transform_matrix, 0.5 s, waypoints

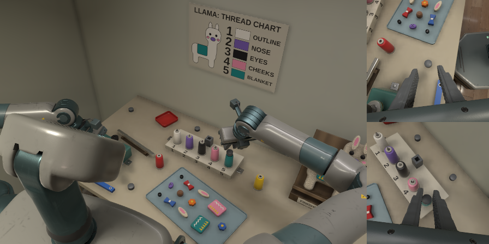R 668 -147 122, 43 25 -87, 50 -86 0, 22. L 464 207 95, 4 -50 -86, -100 -9 0, 42. Base. Camera -134 -248 921, 71 25 -65, 32 -95 -1
right matrix: 0.749 0.502 0.433 0.668 0.435 -0.865 0.250 -0.147 0.500 0.001 -0.866 0.122; gripper: 0.022
left matrix: 0.076 -0.996 0.042 0.464 -0.861 -0.087 -0.500 0.207 0.502 0.002 -0.865 0.095; gripper: 0.042
base: 0.000 0.000 0.000

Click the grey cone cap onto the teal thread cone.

right matrix: 0.749 0.499 0.436 0.668 0.431 -0.867 0.251 -0.146 0.503 0.000 -0.864 0.110; gripper: 0.000
left matrix: 0.083 -0.995 0.051 0.464 -0.861 -0.097 -0.498 0.207 0.501 -0.003 -0.865 0.095
base: 0.000 0.000 -0.001
